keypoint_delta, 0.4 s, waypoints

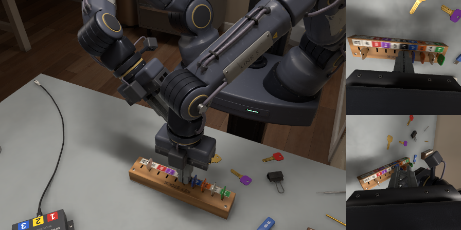R -6 452 500, 63 71 -31, 63 -71 -32, 14. L 18 552 417, 0 100 -1, 90 0 -44, 1. Camera 609, -1 67 74, 100 1 0

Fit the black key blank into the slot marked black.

R500500500 L500500500512499495488500506
